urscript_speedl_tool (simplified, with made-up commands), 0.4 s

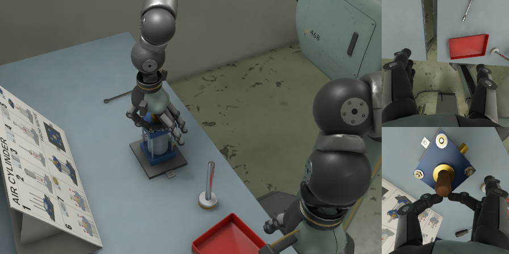R -72 841 801, 1 100 0, 96 -1 -26, 8, tips 0 -14 129, 23 81 144, 0 12 131, -23 86 142. L 193 656 336, 0 100 0, -47 0 88, 126, tips 0 76 145, 23 -74 147, 0 -74 147, -23 -74 147. Base. Camera 996, 3 72 69, 100 -4 0

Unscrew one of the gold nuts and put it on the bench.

right: speedl(in_tool([0.000, 0.001, -0.001, 0.00, 0.00, 1.70]), a=5)
right: rq_move(239)
right: set_thumb([0.000, 0.000, 0.000])
right: set_index([0.000, 0.042, -0.029])
right: set_middle([0.000, 0.000, 0.000])
right: set_ring([0.000, 0.033, -0.026])
left: speedl(in_tool([0.000, 0.000, 0.000, 0.00, 0.00, 0.00]), a=5)
left: rq_move(0)
left: set_thumb([0.000, 0.000, 0.000])
left: set_index([0.000, 0.000, 0.000])
left: set_middle([0.000, 0.000, 0.000])
left: set_ring([0.000, 0.000, 0.000])
set_base([0.000, 0.000, 0.000])
